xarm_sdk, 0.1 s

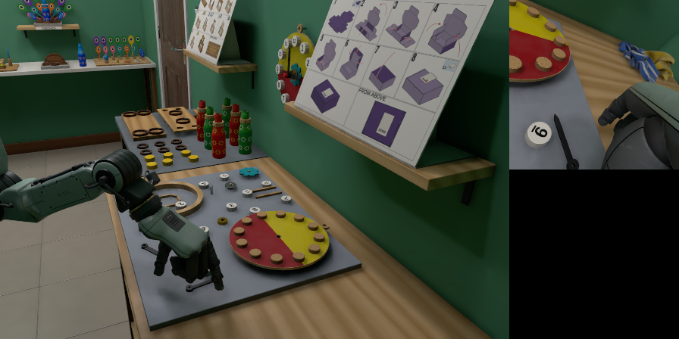R 211 -483 58, 1 0 -100, 21 -98 0, 82, tips 20 -13 147, 20 125 148, 8 53 89, -13 48 79. Base. Camera -303 -932 610, 79 45 -42, 51 -86 2
arm.set_servo_cartesian([211.2, -483.2, 58.1, 179.8, -0.3, 12.1])
arm.set_gripper_position(607)
arm.move_thumb(19.6, -12.7, 147.5)
arm.move_index(19.7, 124.8, 148.3)
arm.move_middle(8.3, 52.5, 89.1)
arm.move_ring(-13.4, 48.0, 79.5)
base.move(0.0, 0.0, 0.0)

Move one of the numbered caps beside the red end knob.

arm.set_servo_cartesian([211.2, -483.3, 60.0, 179.8, -0.3, 12.1])
arm.move_thumb(19.7, -13.0, 147.7)
arm.move_index(19.5, 125.5, 148.0)
arm.move_middle(8.3, 52.5, 89.3)
arm.move_ring(-13.5, 48.5, 79.1)
